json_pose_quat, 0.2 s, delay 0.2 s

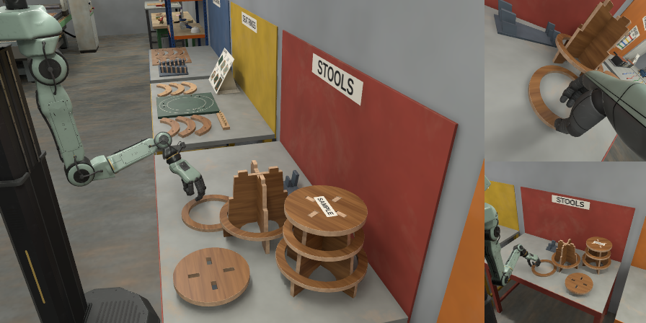R 516 85 60, 3 2 -100, 74 -67 2, 39, tips 20 27 149, 31 85 150, 8 85 150, -13 48 79. Base. Camera 636 -1380 976, 6 88 -46, 100 -7 -2
{"arm": {"position": [0.516, 0.085, 0.060], "rotation": [0.000, -0.913, -0.407, -0.019], "gripper": 0.039, "thumb": [0.020, 0.027, 0.149], "index": [0.031, 0.085, 0.150], "middle": [0.008, 0.085, 0.150], "ring": [-0.013, 0.048, 0.079]}, "base": [0.000, 0.000, 0.000]}

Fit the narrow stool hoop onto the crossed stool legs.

{"arm": {"position": [0.507, 0.094, 0.054], "rotation": [0.008, -0.914, -0.406, -0.014], "thumb": [0.020, 0.027, 0.148], "ring": [-0.013, 0.048, 0.078]}}
